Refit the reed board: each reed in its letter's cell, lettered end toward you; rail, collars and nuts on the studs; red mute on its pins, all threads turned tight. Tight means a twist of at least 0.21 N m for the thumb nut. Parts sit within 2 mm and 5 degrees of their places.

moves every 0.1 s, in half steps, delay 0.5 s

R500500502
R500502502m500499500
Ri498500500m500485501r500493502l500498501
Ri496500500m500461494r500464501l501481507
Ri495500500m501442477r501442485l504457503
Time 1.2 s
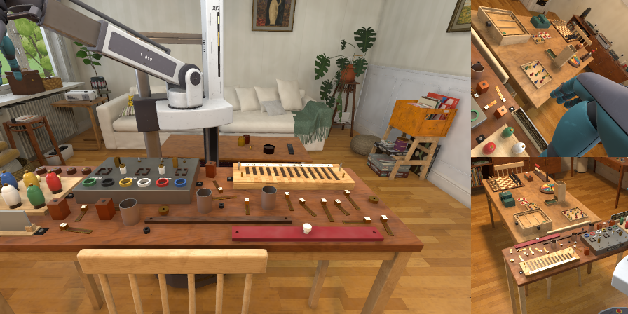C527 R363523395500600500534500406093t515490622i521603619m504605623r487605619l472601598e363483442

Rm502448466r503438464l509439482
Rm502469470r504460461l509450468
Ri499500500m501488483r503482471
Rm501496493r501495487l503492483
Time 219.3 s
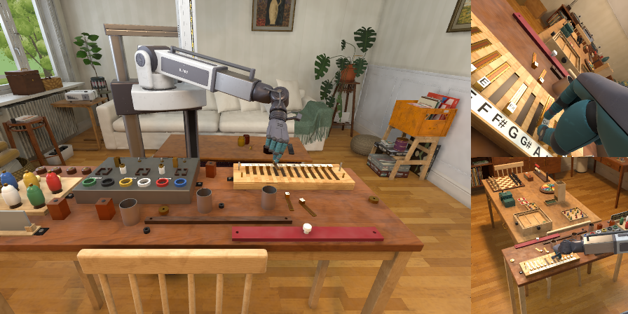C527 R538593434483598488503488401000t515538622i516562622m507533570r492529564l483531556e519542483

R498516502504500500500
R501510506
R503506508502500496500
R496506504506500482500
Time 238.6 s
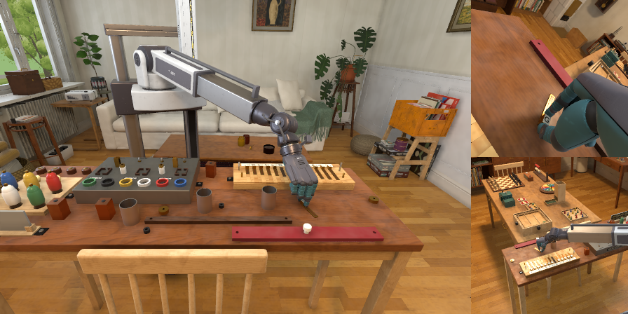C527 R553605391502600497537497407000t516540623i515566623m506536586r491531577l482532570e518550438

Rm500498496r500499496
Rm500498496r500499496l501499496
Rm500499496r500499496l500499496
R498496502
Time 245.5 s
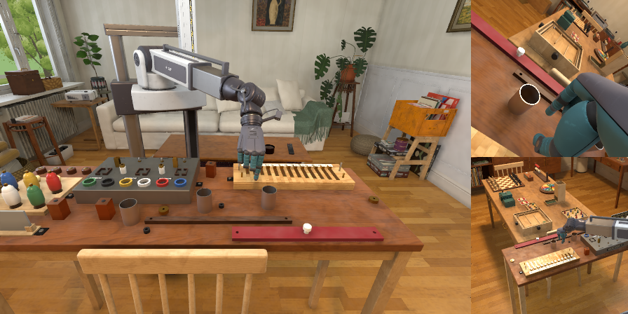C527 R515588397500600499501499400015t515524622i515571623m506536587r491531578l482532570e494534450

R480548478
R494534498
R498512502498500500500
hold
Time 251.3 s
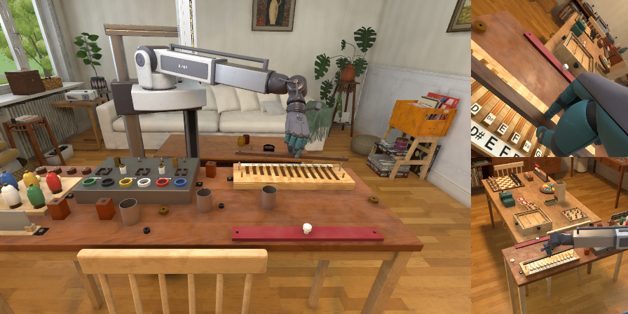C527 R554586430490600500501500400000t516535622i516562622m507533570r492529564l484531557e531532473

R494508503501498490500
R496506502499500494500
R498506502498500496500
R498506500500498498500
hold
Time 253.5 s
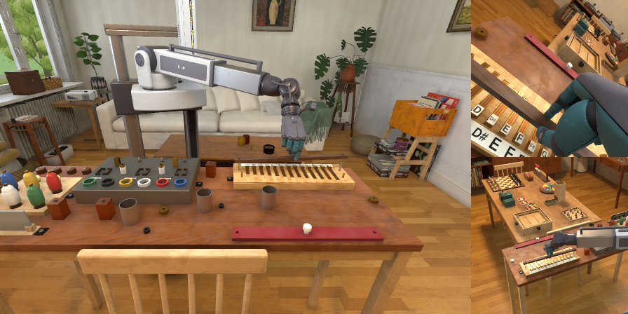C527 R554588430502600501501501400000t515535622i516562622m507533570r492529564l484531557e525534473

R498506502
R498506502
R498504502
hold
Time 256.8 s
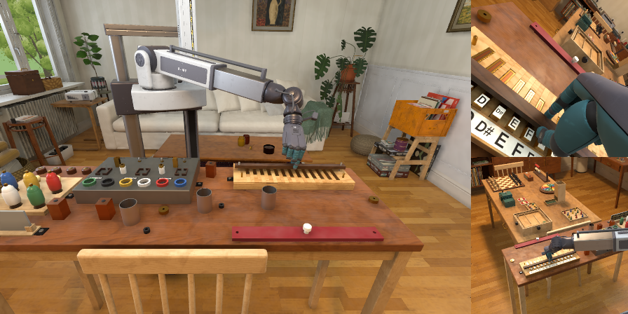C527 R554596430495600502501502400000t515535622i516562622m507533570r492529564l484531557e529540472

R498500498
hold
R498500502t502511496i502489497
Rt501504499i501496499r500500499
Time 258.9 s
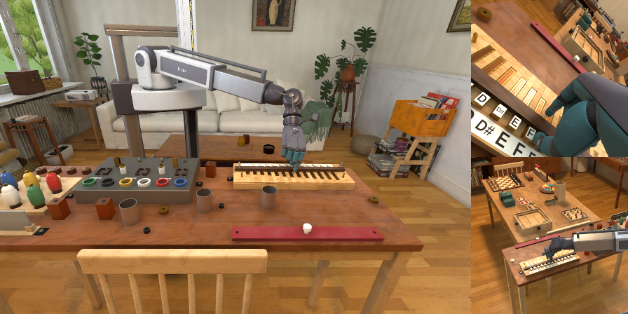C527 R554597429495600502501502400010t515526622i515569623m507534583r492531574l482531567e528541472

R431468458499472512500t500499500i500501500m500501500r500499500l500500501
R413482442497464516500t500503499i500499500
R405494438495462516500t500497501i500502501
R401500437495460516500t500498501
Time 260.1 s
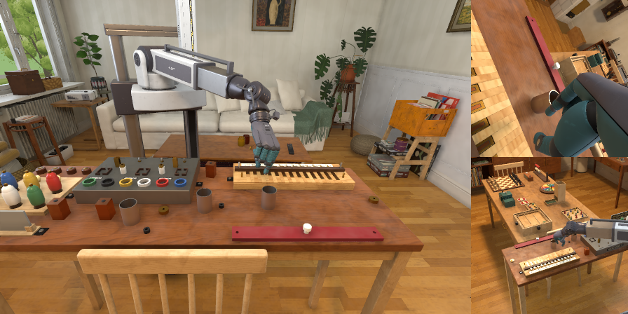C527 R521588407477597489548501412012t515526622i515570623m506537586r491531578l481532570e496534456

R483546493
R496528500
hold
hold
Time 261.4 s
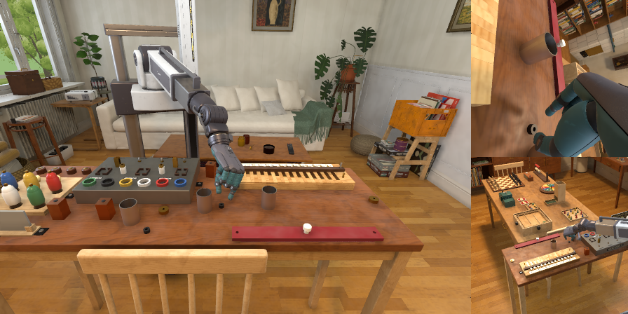C527 R495600389474592469576500435013t515526622i515570623m506537586r491531578l481532570e469546444

R498506500498498500500
Rt501498501
hold
hold
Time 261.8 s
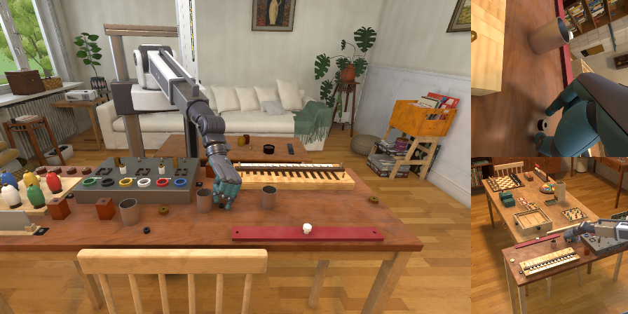C527 R493606387474592470576500435012t514527622i515570623m506537586r491531578l481532570e468551442

R496504500t502498501
Rt501500501i500495500
Rt501504500i500492499
hold
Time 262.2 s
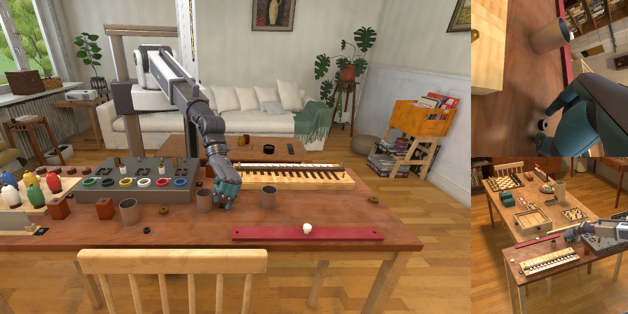C527 R493607387473591469577500436012t514526622i515570623m506537586r491531578l481532570e468551442

Rt501504500i501495499
Rt501504500i501496499
Rt501504500i500499500
Rt501504500i499503501
Rt502505500
Rt502505500i500499500
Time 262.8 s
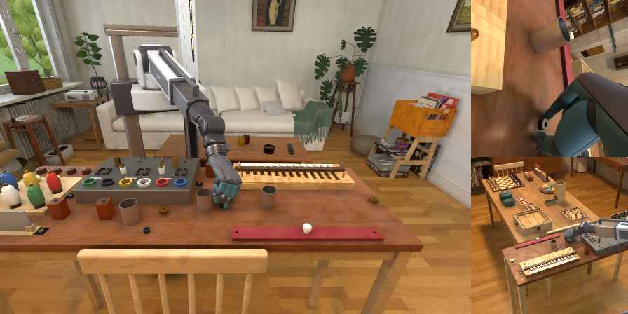C527 R493607387473591469577500436007t514528622i516563622m506537586r491531578l481532570e468551442

Rt502505500i501496499
Rt502506500i501495499
Rt502501500i499500500
Rt503506498i500496499m500499499r500500498l501500499
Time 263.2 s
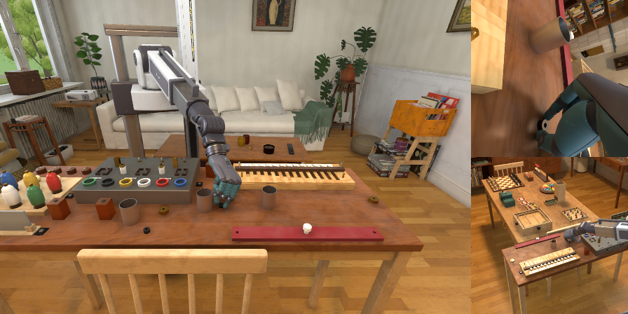C527 R493607387474591469577500436004t513531622i516563622m506537586r491531578l481532570e468551442

R498504500t503508497i501493499m500498496r500499496l502499496
hold
Rm500498496r500499496l502499496
Rt503509497i501493498m500498496r500499496l501499496
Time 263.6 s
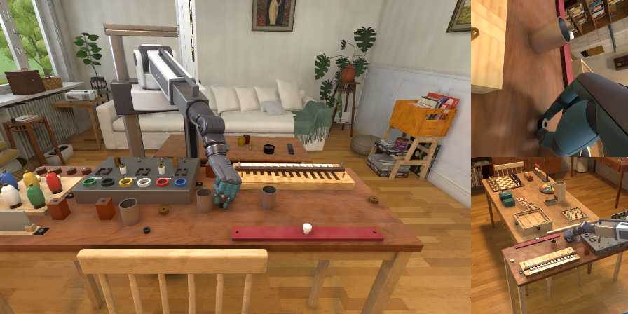C527 R493607387474591469577500436001t513533622i516561622m506537586r491531578l481532570e468551442

Rt503509498m500498496r500499496l501499496
Rm500499496r500499496l501500497
R498498502m500499496r500499496l501500497
R498478502m500499496r500499496
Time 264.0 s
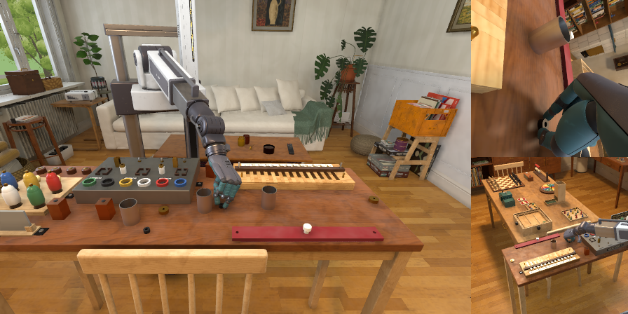C527 R493607387474591469577500436000t513534622i516560622m506535583r492530575l483531567e468551442

R500452504500502500500t503507498i501494499m500499496r500500496
R504424518500512500500t501505498i500496499m500500498r500501498l500501500
R511410537500522500500m500501501l500501502
R523424566500538500500r500501500l500501503
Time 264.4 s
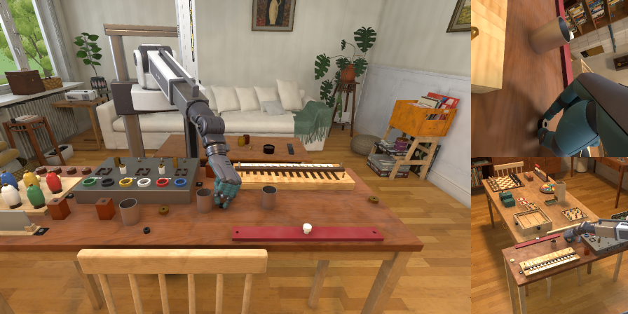C527 R493607387474591469577500436000t513534622i516560622m506533579r492529571l483530562e468551442

R532450591500554500500i501495499m500501502
R537474608500564500500i501494499
R537492610500566500500t500506498i501493498
R535500607500566502500i501492498m500500499r500500498l501500500
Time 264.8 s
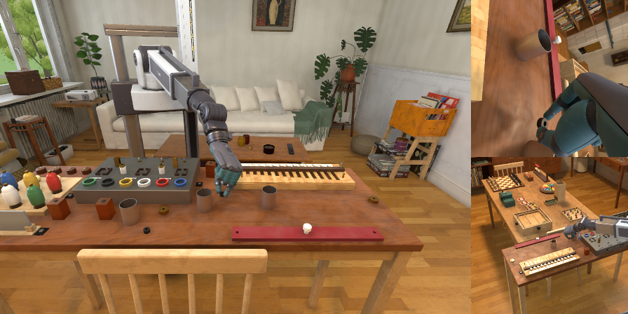C527 R494594389472591470573500431000t515535622i516561622m507532575r492529568l483531560e469543444

R534504599500562502500t499507498i501492498m500499498r500500497l501500499
R524514572500544502500m500499497r500500496
R513524541502524502500l500500499
R504520518502510500500t500508497m500500498r499500496
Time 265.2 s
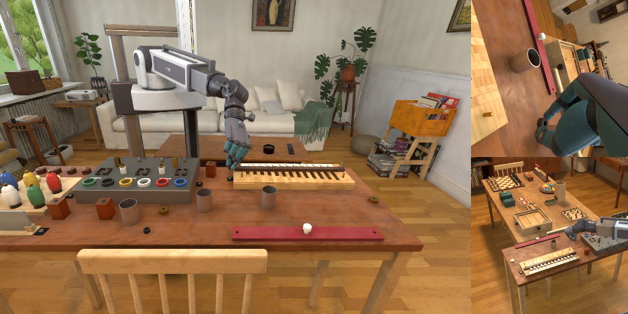C527 R500585409463592484540500409000t515535622i516561622m507534577r492530569l483531562e482533460

hold
Rt501506498i501495499r499500499
Rt501504499i501496499m500500502r500500501l501500503
R498502502502500500500t500504499i501495499m500500503r500500502
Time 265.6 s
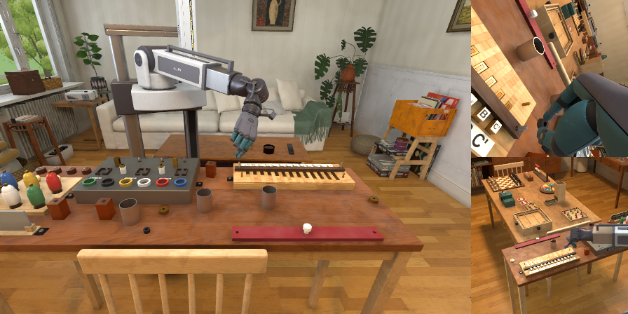C527 R506586427459591497504499400000t514534622i516560622m507533575r492530568l483531560e498534474

R502506502504500500500m500500504l501500504
R506510502506500501500r500500501
R502510500506500501500
R496508498
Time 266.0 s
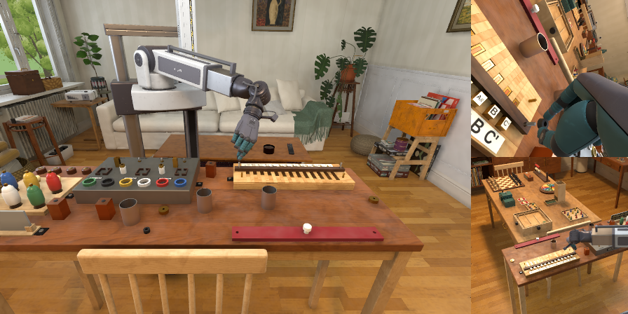C527 R506588429459591499501500400000t514535622i516561622m507533573r492529567l483531559e500536475

R492506497
R492504499
R496504500
R498506502
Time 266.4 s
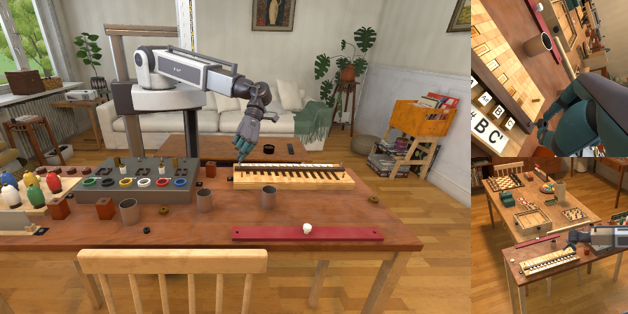C527 R507590429459591502501503400000t514534622i516561622m507533577r492530570l483531562e501537474

R500506502
R500506502
hold
hold
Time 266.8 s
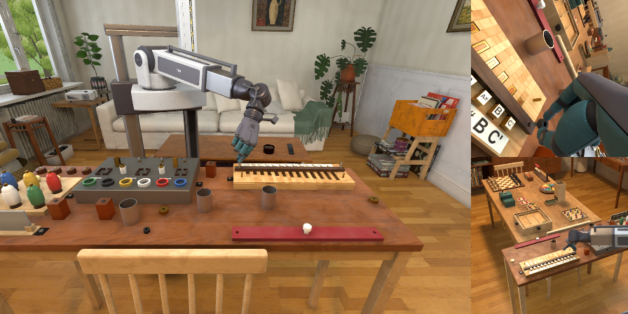C527 R506591428459591503501504400000t514534622i516561622m507533578r492530570l483531562e501537473

hold
R496510502
R496520502
R498518502
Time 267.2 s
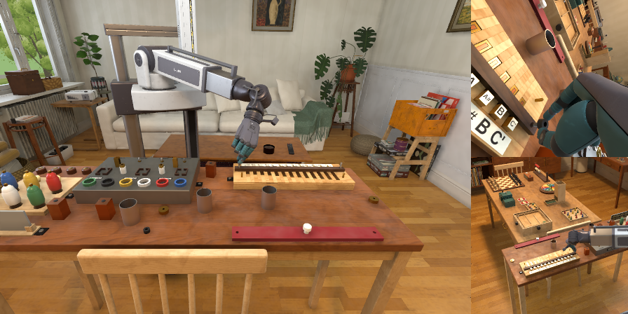C527 R506592428459591503501504400000t513534622i516561622m507533578r492530570l483531562e501538473

R502510502
R500506502
R498506502t500504499i500497499
Rt500501500i500499500r500500499
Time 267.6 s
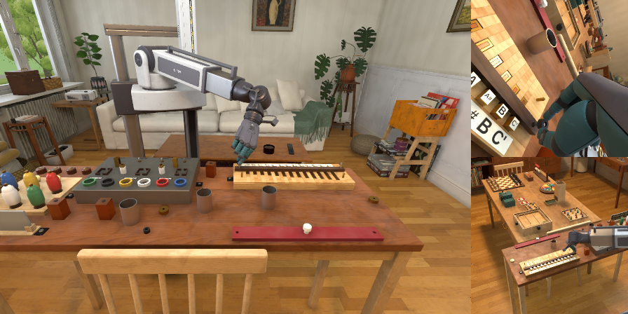C527 R506593428459591503501504400000t513534622i516561622m507533578r492530570l483531562e501539473

Rt500499500i500501500r500500501l500500501
Rr499500500l500500499
Rt500499500i500501500r500500499l500500499
Rt500499500r500500499l501500500
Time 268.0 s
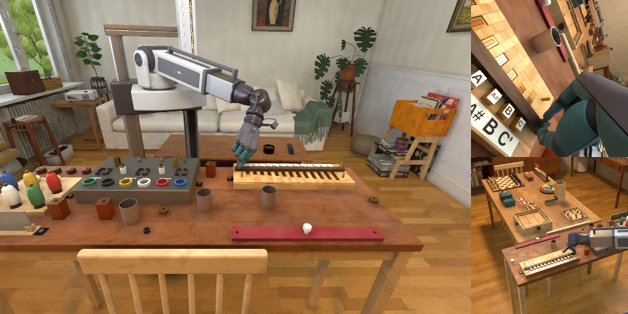C527 R507595428459591503501504400000t513534622i516561622m507533578r492530570l483531562e501541473

Rt500497500i500503501l500500501
Rt501494500i500505501m500501503r500500502l500500502
Ri499505501m500502506r500501503l500500504
Rt502496500m500502507l500500505
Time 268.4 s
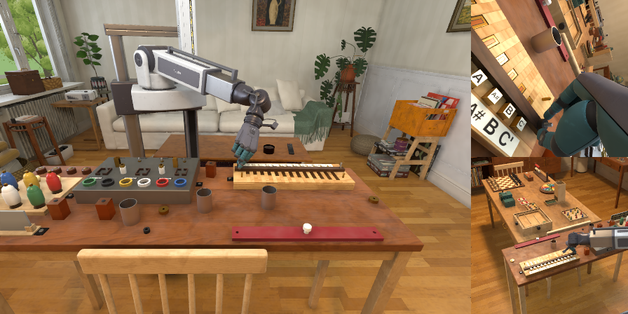C527 R507596428459591503501504400000t513533622i516562622m507533578r492530571l483531562e501542473

Rm500502506r499501503
Rr499501503l500501504
Rr499501503
hold
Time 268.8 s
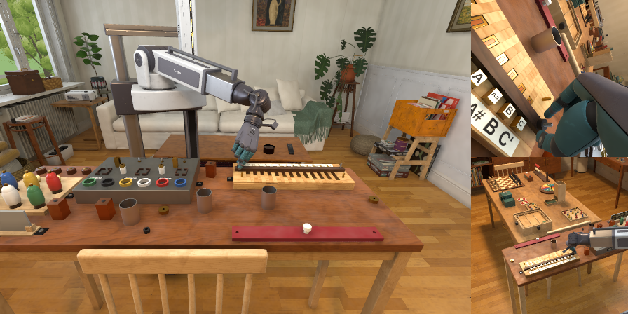C527 R506596428459591503501504400006t513529622i516566623m507533579r492530571l482531563e501542473

Rr500500502l500501502
Rm500501501l500501502
hold
R498498502
R498482502
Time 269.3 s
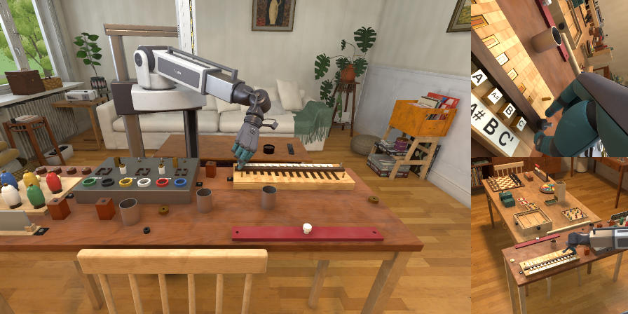C527 R506596428459591503501504400011t515526622i515568623m507536586r491532577l482531569e501542473

R498464502
R498458502
R498464502
R498478500
hold
R498500502
hold
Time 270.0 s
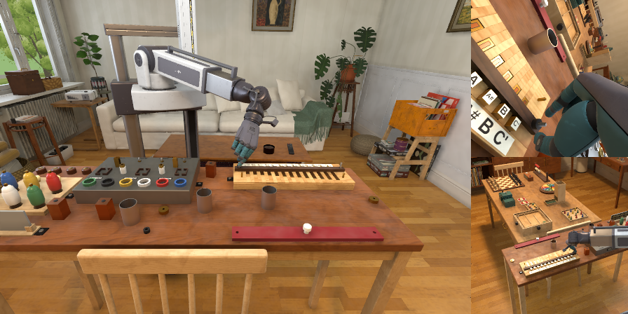C527 R506592428459591503501504400011t515526622i515568623m507537587r491531579l482532570e501538473

hold
hold
Rt500499500i500502500
Rt500492502i501511501m499505511
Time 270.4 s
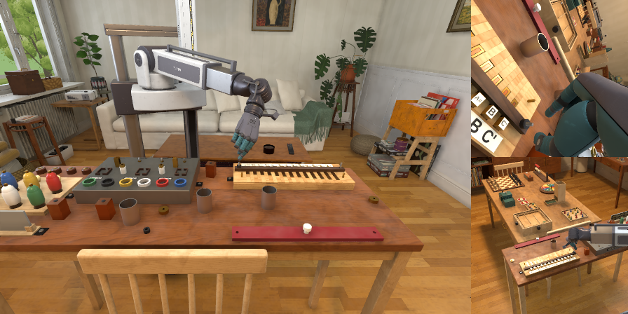C527 R506587428459591503501504400011t515526622i515568623m507537587r491531579l482532570e501534473

Rt500479502i503524499m498520527
Rt500469500i505529497m499547534
Rt500472498i505525495m501557525
Ri506514496m502547511
Rt500492498i504506498m501528501
hold
Ri501501500
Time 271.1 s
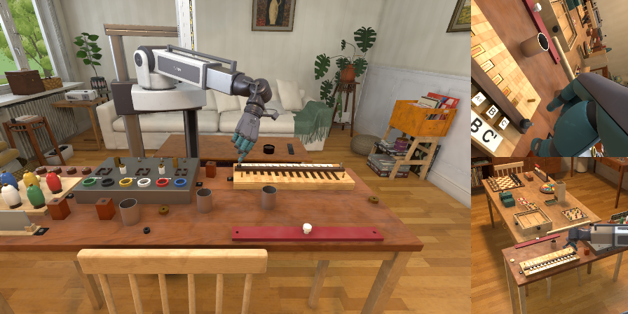C527 R506587428459591503501504400037t515514624i517584623m505547605r491531579l482532570e501534473

R494488498500496498500t500499500
R487470489500490498500
R466466469501476494500t500505500i500497501m500497500
R439480441501456488500t500509500i500494502m500493500
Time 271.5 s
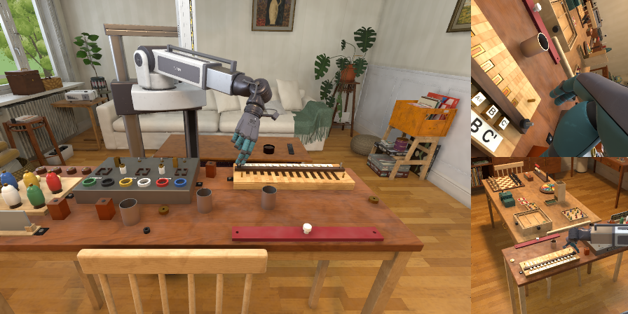C527 R506587428459591503501504400093t515491622i523603619m506602623r491531579l482532570e501534473

R418494421501442484500t500512500i500491503m500490500
R411498412504436482500t500512500i500491502m500489500
R409500410506436482500t500511500i500491502m500489500
R407500408506436482500t500511500i500490501m500489500
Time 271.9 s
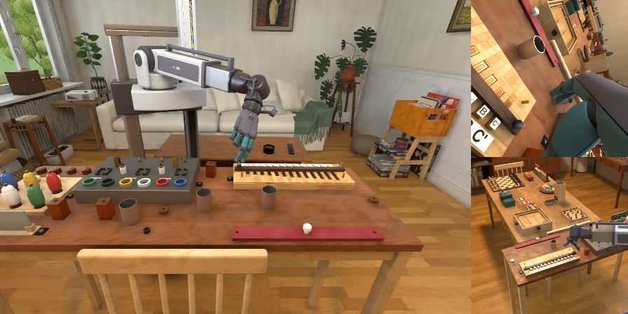C527 R505583426460592501507504400093t515490622i524604619m506605623r491531579l482532570e499532472

R408498406507436485500t500509500i500490501m500488500
R408498404509434485500t500507500i500489500m500488500
R410498404511434487500t500505500i500489500m500488500
R412500404513434489500t500505500i500489500m500489500
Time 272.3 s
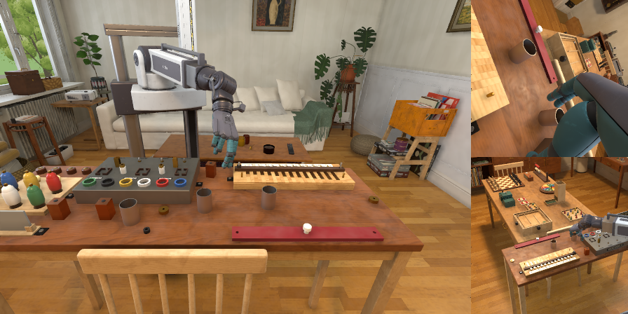C527 R489581408472596490548505412075t515503622i524594622m506593623r491531579l482532570e473528462

R412504404515434491500t500505500i500492500m500495500
R414510406515436493500t500506500m500496500
R425530417514442495500t500507500i500496500
R441562437512454499500t499500500i500501500m500499500
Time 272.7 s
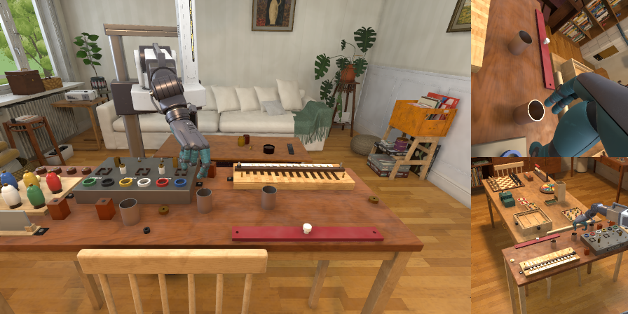C527 R471581388489599487583502445051t515514622i524581623m506579623r491531579l482532570e444527438

R461576461508472501500t500502499i500496500m500496499r500499498l501500499
R481568482504488500500t500501500i500499500m500499500r500500499l500500501
R496544498500496500500i500500501
Rt500505500i500499500m500499500r500500499l501500500
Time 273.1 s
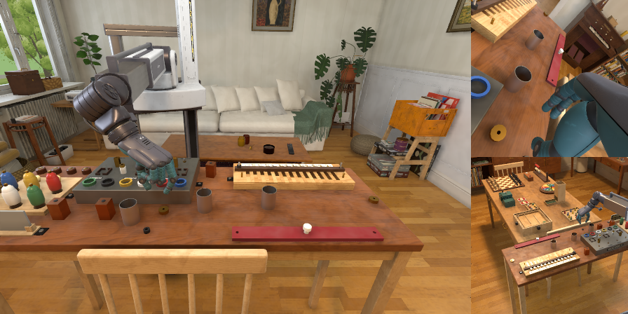C527 R453583368499600495600500490036t515520622i524572623m506571623r491531579l482532570e422528403

Rt500501500i500499500m500501500r500500499l501501501
R500500502t500501500i500498499m501500500r500500499
Rt500501500m500501500r499500500
Rr500499500
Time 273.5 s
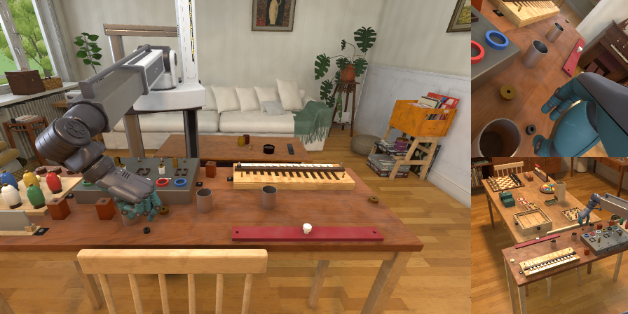C527 R446597360500600500600500508031t515523622i524569623m506568623r491531578l482532570e415540383

R500502502i500501500r500499500
R500518502r500500499
R500536502r500500499
R500542500
R500536502
